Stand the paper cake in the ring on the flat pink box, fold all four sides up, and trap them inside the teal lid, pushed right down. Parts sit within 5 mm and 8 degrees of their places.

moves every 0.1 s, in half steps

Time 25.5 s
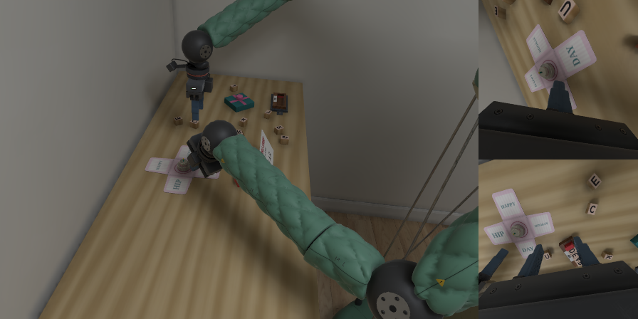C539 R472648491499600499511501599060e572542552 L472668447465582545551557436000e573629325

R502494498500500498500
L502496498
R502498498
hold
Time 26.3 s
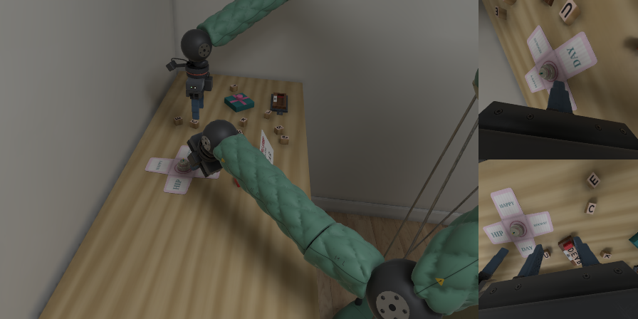C539 R472648491500600499511501599060e572542552 L473668448465582545551557436000e573629325

R501496496502500500460 L488520510
R502496498500500500460 L485528518500498502500
R502496498500500500461 L485530520
L492526515
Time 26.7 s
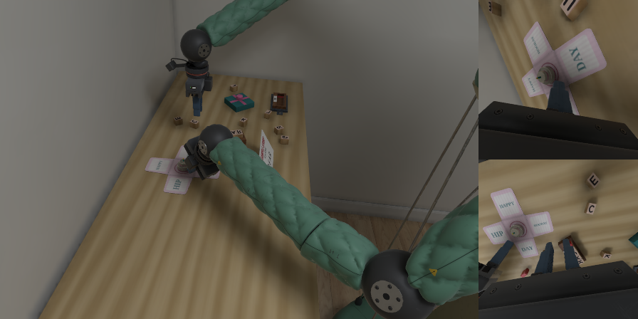C539 R472648491500600500511500599020e572542552 L469674451464582544551557436000e573628330

L495520507
L500512502
L503508496
R505496491 L506506489
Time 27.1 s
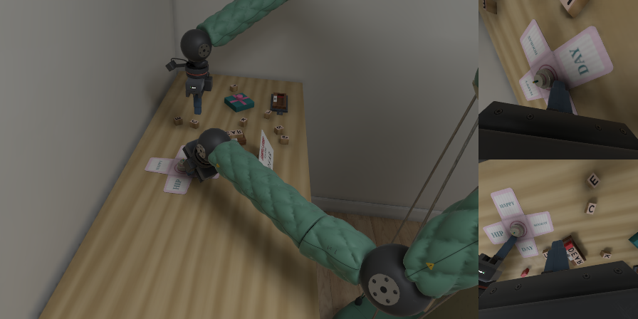C539 R472648491500600500511500599000e572542552 L468677453463582545551558436000e573628332

R509498481 L509504479
R513498466 L516504464e499500478
R518496452 L520506448e504502462
R523496445 L524506439
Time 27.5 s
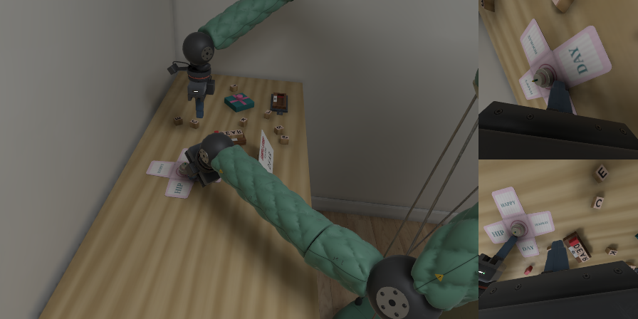C539 R475648485500600500511500599000e571543550 L471677446463581545551558436000e575629325

R526496437 L527506433
R526496439 L527506433
R524498439e477508478 L527506433
R526498439 L526506435
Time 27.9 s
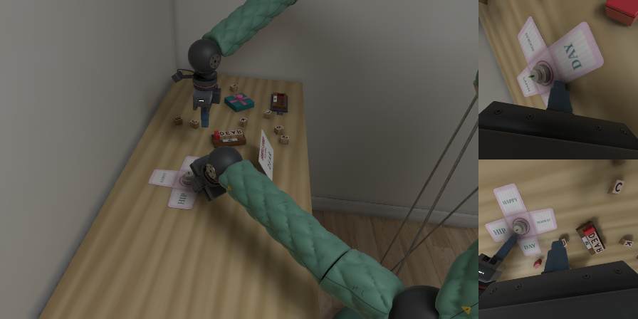C539 R480648471500600500511500599000e568544548 L476677433463581545551558437000e581632313

R524498437 L527506433
R526498439 L526506435e514498450
R526496439 L527506433
R526496437 L527506433
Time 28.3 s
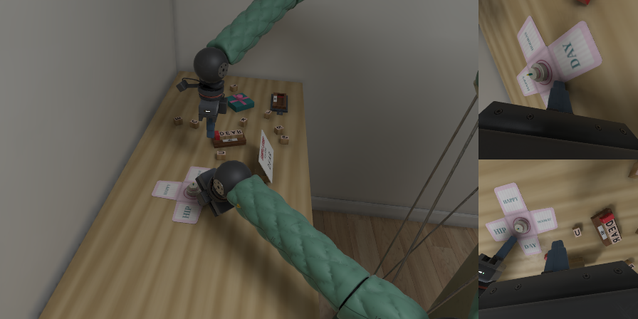C539 R484648460500600500511500599000e565546544 L480677422463581545551558437000e586632300

R524498439 L526506435498500498500
R523498445 L525506441
R520498452 L522506451
R515498466e481506479 L516506462
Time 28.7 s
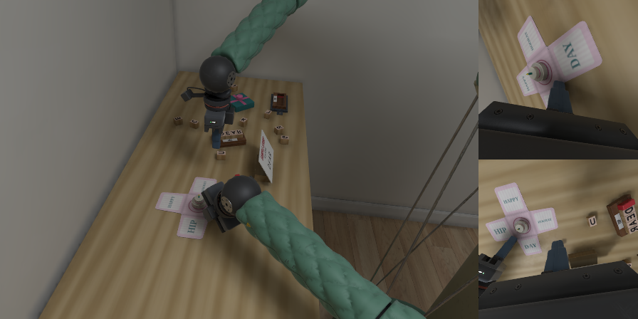C539 R489648446500600500511500599000e561548540 L485677408463581546551558437000e592632290

R509496479 L512506476
L506506487
R502500500 L503506494
R500518502
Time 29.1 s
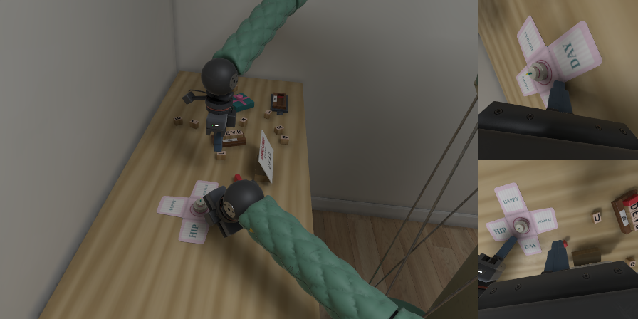C539 R490648444500600500511500599000e560548539 L486677406464581545551558437000e593632288

R502540498
R503566496
R500584498
R504586499
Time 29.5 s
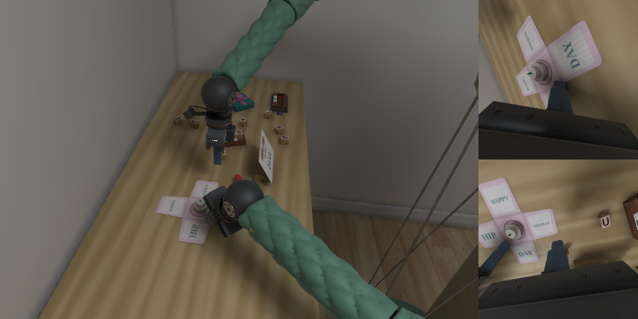C539 R490662444501600500511500599000e560556536 L486677405464581545551558437000e593632288

R504574499e492538470
R502556498
R502536498
R500516498
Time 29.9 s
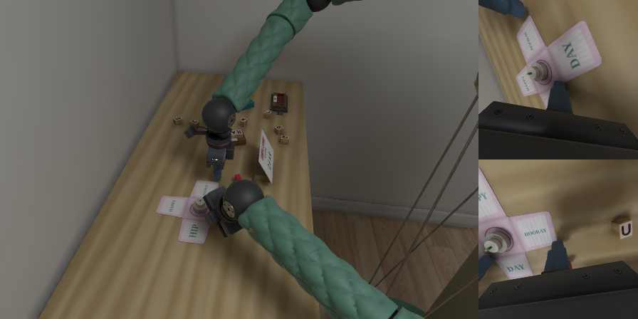C539 R490676444501600500511500599000e560562532 L486677405464581545551558436000e593631288

hold
hold
R502496498
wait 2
R502482502
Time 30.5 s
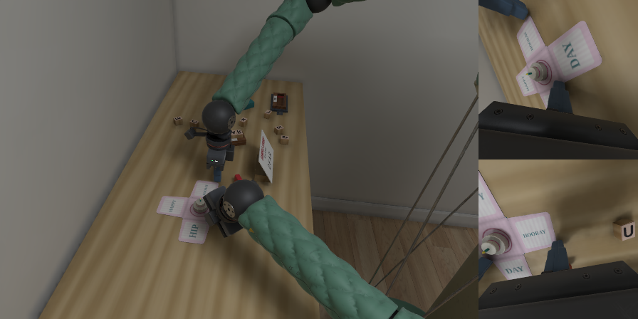C539 R490676444500600500511500599000e560562532 L486677405464581545551558436000e593632288

R499468506
R496480514
R493502519
R496516514500502500500
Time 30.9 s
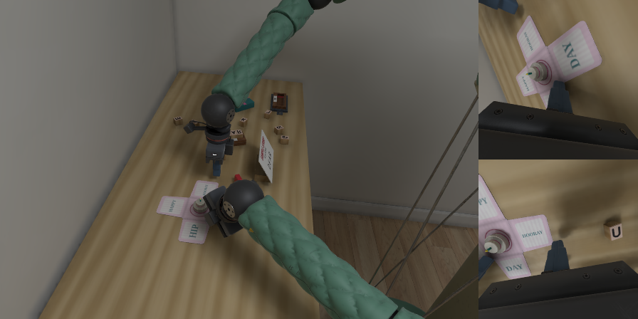C539 R489674447500600500511500599000e561560534 L486677405464581545551558436000e593632288

R499516504
R502510498
hold
hold
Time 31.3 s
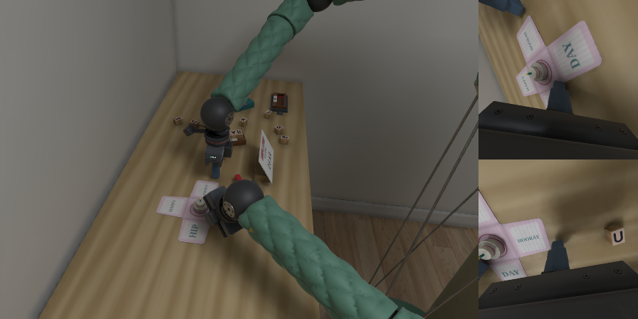C539 R489676448500600500512500599000e561562533 L486677405464581545551558436000e593631288

hold
hold
R503506494
R501514492
R501514494
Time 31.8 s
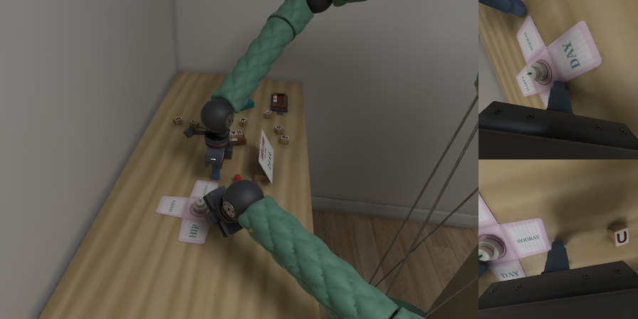C539 R489678447500600500512500599000e561563532 L486677405464581545551558436000e593631288

R501508496
R502504490
R500504486
R500504484
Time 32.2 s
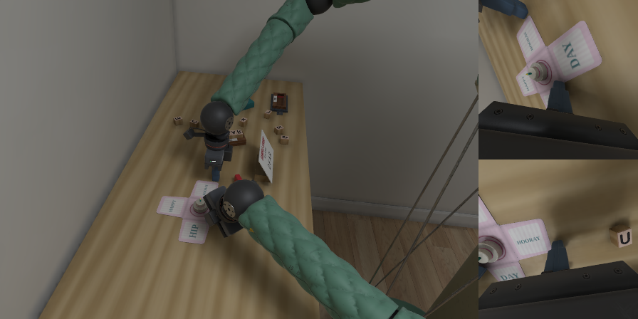C539 R489679447500600500512500599000e560563531 L486677405464582545551558436000e593631288

R500502484
R502500488
R502496490
R502488490
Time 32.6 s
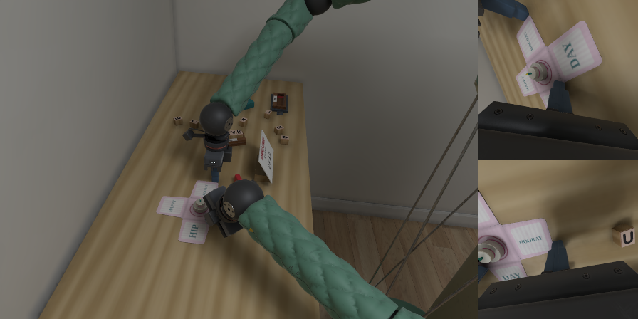C539 R489679446500600501512499599000e560563531 L486677405464582545551558436000e593631288

R504478490
R504466488e490486498
R502460484
R499458478
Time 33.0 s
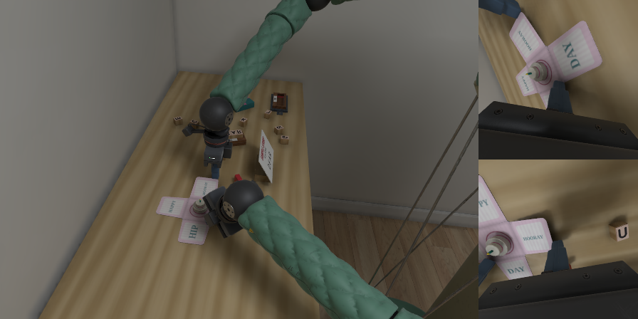C539 R489673445500600501512499599000e559560532 L486677405464582545551558436000e593632288

R500460474
R500468472
R499478478
R502502502486500502500
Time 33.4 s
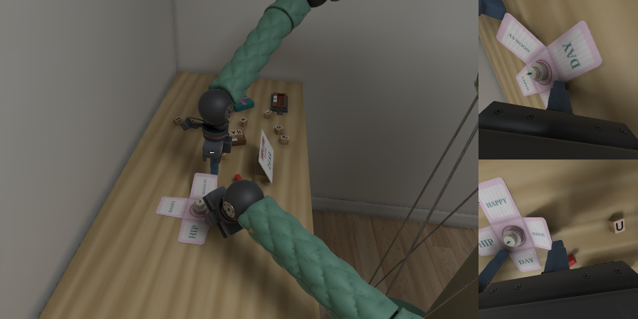C539 R488666441500600501512499599000e557558532 L486677405463582545551558436000e593632288

R502524527471500504500
R502540537467500505500
R499544532465500505500
R496538512465500505500
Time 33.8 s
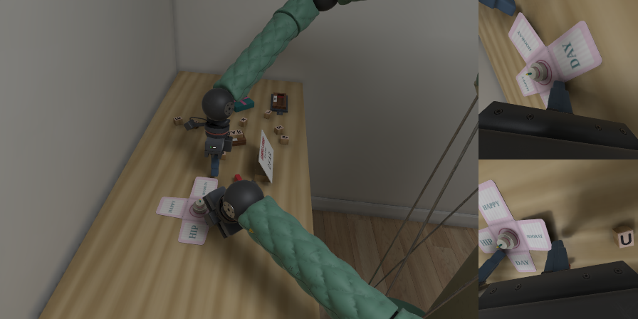C539 R488675447498597478512523597000e568563539 L486677405464582545551558436000e593632288

R493524491469500505500
R494498475481500503500e500516490
R493476465
R490458458
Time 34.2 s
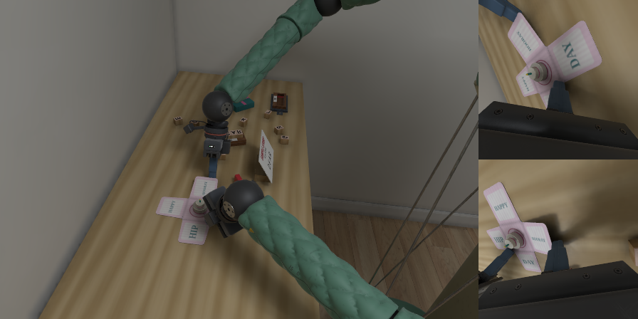C539 R486675443495593463511537592000e571566540 L486677405464582545551558436000e593631288

R492456450
R491464442 L503506505
R490476446
R492488446
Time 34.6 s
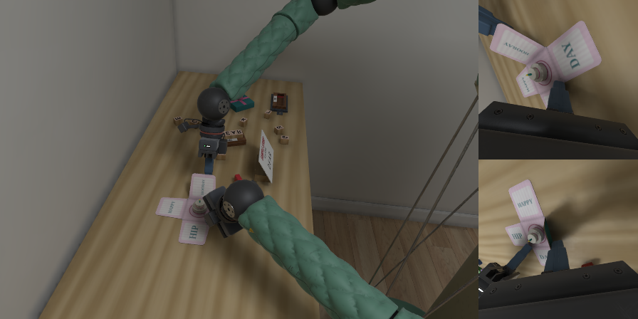C539 R483668432495593463511537592000e566565536 L486677405464582545551558436000e593632288

R494500448
R495510453
R495514465e477514466
R499508480
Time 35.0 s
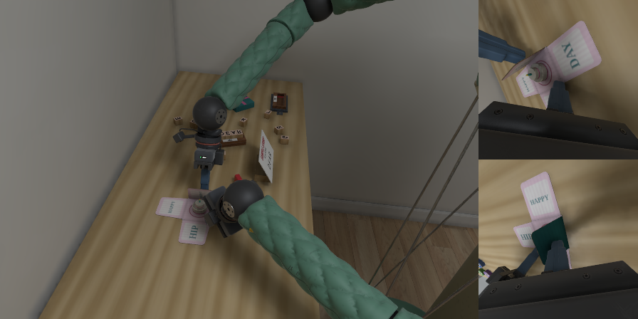C539 R482670423496593463511537592000e561568529 L486677405464582545551558436000e593632288

R502498498
R504488525
R504482551
R502480575
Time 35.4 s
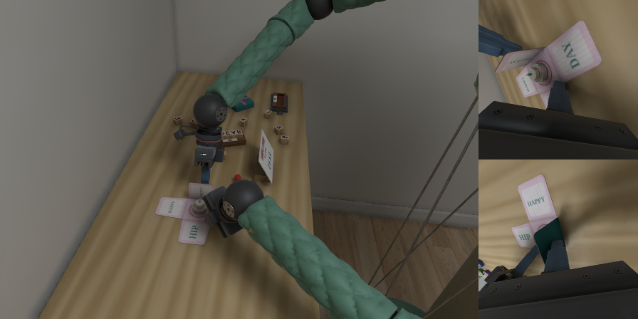C539 R482669428495593463511537592000e563566533 L486677405464582545551558436000e593632288

R497480583
R486484567e511484520
R473490540
R477494519
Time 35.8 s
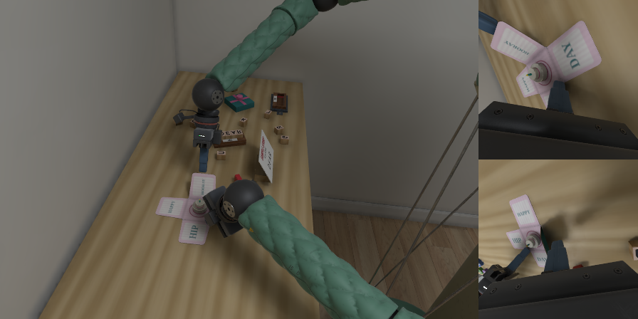C539 R479666442495593463511537592000e567563539 L486677405464582545551558436000e593632288

R486498510
hold
R500496500
hold
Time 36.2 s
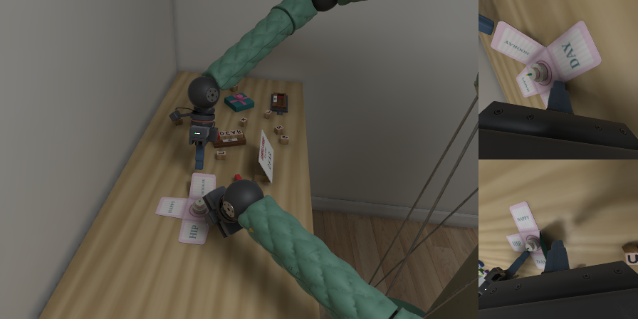C539 R477666444496593463511537592000e567562539 L486677405464582545551558436000e593632288

hold
R488500498502512498500
R472500498503524494500
R464500494505530493500
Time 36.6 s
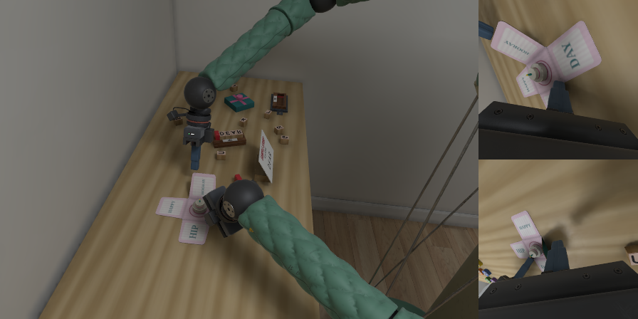C539 R472666444494594465523535591000e566563537 L486677405464582545551558436000e593632288

R463500492507534493500
R463502488507536493500
R466500483507536493500e464504458
R469500477507536493500e462502456
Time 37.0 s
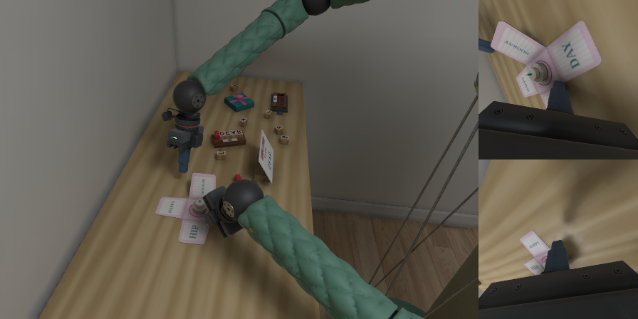C539 R464667441491596472548529583000e560563531 L486677405464582545551558436000e593632288

R472500471507536493500
R477502468507536493500
R479500464507536493500
R480500462507536493500
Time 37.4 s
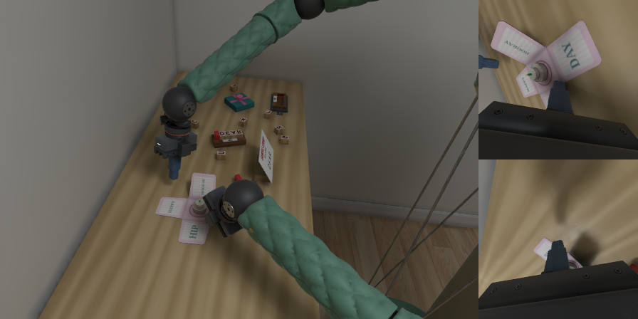C539 R459668434490597480571521567000e553564523 L486677405464582545551558436000e593632288

R480500462507536493500
R479500464505536493500
R480500462505536493500e465508438
R482502463507534493500
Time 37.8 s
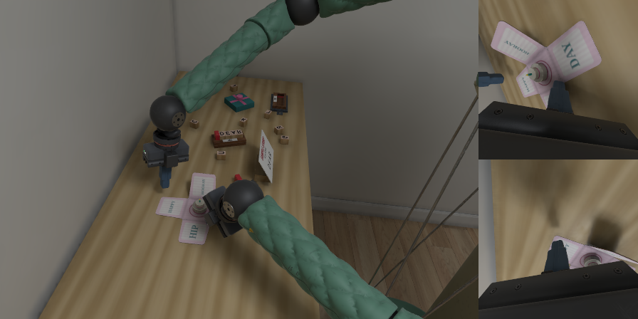C539 R454669426491599486588514546000e547566513 L486677405464582545551558436000e593632288

R480500462507536493500
R480500462507536493500
R481500465507536493500
R483504467507536493500
